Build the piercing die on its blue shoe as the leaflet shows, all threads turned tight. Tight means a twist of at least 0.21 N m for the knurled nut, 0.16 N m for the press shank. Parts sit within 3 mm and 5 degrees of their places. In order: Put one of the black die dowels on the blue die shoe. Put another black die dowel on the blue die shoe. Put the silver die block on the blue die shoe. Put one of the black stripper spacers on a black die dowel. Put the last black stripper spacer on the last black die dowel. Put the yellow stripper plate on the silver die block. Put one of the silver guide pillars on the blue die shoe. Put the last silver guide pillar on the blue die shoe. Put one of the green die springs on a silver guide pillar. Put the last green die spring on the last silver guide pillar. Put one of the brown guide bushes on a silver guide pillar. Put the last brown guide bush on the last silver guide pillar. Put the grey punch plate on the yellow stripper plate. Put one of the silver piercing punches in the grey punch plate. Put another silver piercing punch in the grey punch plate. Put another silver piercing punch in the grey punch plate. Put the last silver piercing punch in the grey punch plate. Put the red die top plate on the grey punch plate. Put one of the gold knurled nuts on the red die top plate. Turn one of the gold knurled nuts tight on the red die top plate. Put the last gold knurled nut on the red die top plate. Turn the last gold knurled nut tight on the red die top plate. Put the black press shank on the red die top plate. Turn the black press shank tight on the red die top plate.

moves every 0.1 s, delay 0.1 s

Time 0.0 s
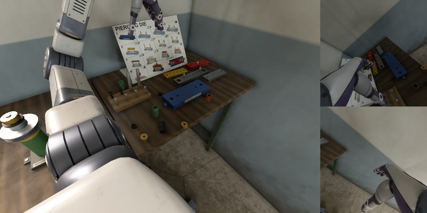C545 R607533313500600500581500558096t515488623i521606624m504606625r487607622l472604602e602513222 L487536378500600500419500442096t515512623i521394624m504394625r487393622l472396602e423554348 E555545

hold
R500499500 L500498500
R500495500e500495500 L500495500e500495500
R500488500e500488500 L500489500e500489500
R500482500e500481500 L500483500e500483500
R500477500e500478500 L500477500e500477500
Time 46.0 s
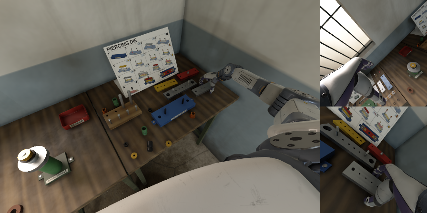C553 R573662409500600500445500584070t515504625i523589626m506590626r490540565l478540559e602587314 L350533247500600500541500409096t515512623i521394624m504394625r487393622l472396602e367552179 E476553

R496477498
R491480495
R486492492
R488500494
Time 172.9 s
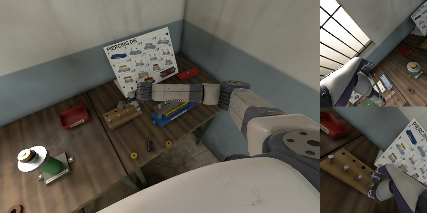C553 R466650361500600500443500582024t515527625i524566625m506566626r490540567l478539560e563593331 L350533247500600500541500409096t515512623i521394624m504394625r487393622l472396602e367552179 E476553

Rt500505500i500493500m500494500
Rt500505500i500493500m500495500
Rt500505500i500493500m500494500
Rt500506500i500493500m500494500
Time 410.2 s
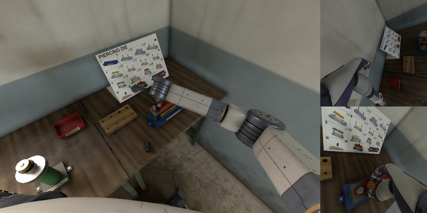C551 R498632365499600502506498600023t515527624i524566626m506565625r490542556l478542551e571590301 L384535325500600500485500401096t515512623i521394624m504394625r487393622l472396602e361553259 E509551

R500500500500452500500m500505500r500499504
R501499500501449500500t500499500r500497504l501498505e529484498
R501499500501450500500r500499506l501499504
R501500500501452500500
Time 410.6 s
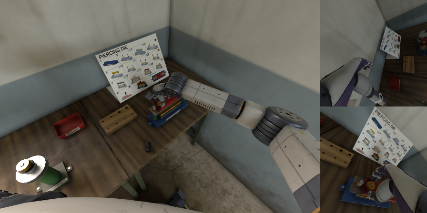C551 R498632365499600502447498585032t515523624i524571626m506570625r490540560l479540555e581585300 L383535325500600500485500401096t515512623i521394624m504394625r487393622l472396602e361553259 E509551

R500501501500455500500i500499500r500501503l500500502e501486505
R499501501500457500500r500500502e493487507
R499501501500462500500r500500502l500500502
R499501500500470500500l500500502
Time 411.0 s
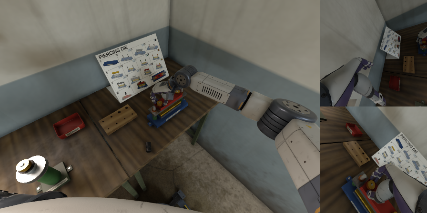C551 R498633365499600502409499541032t515524624i524570626m506570625r490540565l478539557e583579302 L384535325500600500485500401096t515512623i521394624m504394625r487393622l472396602e361553259 E509551

R500502500500483500500
hold
hold
hold
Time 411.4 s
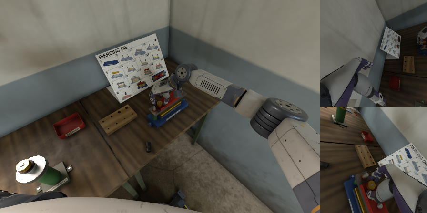C551 R498633365499600502402498521031t515524624i524570626m506570625r490540566l478539559e579580303 L384535325500600500485500401096t515512623i521394624m504394625r487393622l472396602e361553259 E509551

Rt500505500i500493500m501495500
R500500500500501500500
R500499500500502500500t500505500i500493499m500495500
Rt500502500i500498499m500495500
R500500500500502500500t500499500m500495500
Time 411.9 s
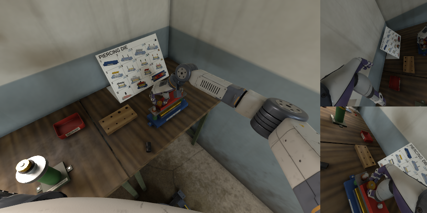C551 R498633365499600502403498522023t515527625i524565626m507566625r490540566l478539559e579580303 L384535325500600500485500401096t515512623i521394624m504394625r487393622l472396602e361553259 E509551

R501500500500503500500t500502500i499498500m500499500
R501500499500511501500t501508498i499495499m500498498
R501500499500520501500t501513497i499493499m499496498r500500497l501500497
R500501499500531501500i499493498e513507493
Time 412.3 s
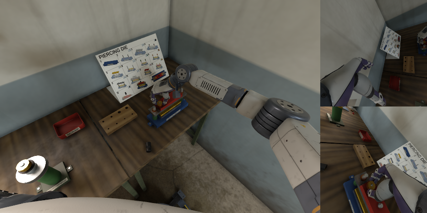C551 R498633365499600502404498528022t515528625i524564626m507564626r490540566l478539559e580580303 L384535325500600500485500401096t515512623i521394624m504394625r487393622l472396602e361553259 E509551

R500500500499539500500i499493498m500495498r500500497e508512492
R500500500499545501500t503510498m500495498r500500497l501500498
R500500500499548501500t503511497i498492498m500494498l500500498
R500500500500550501500t504514496i498491497m500493497r500500497l500500498
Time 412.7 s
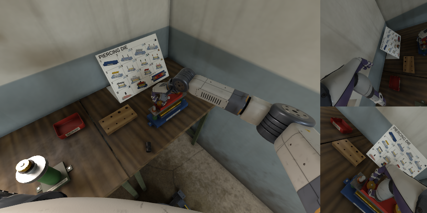C551 R498633365499600502428498569020t514529624i525564626m506564625r491540562l479539556e584583300 L384535325500600500485500401096t515512623i521394624m504394625r487393622l472396602e361553259 E509551

R500500500500552501500r500500497l500500498
R500500500500550501500i498490497l500501498
R500500500499543500500r499501498l500501498
R500499500499531500500e475504505
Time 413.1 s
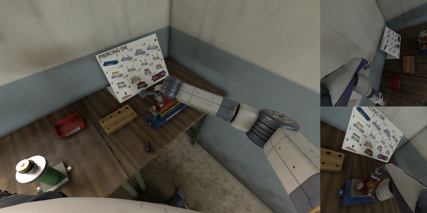C551 R498633365498600502485497599019t515529624i524564626m506563625r491540558l479540553e577589300 L384535325500600500485500401096t515512623i521394624m504394625r487393622l472396602e361553259 E509551

hold
R500499500500505500500m499494498r500501499l500501499
hold
hold
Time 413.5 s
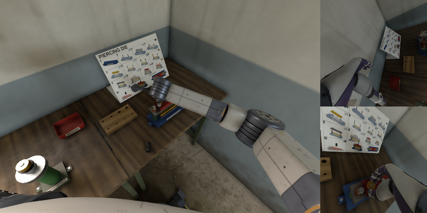C551 R498633365498600502513498599019t515529624i524563626m506563625r490541557l478541552e571589301 L384535325500600500485500401096t515512623i521394624m504394625r487393622l472396602e361553259 E509551

Rt502515496m500495498r500501499
hold
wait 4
R500498500500496499500t501508498i499495499m500497499
R500498500500491499500t500501500i500499500m500499500
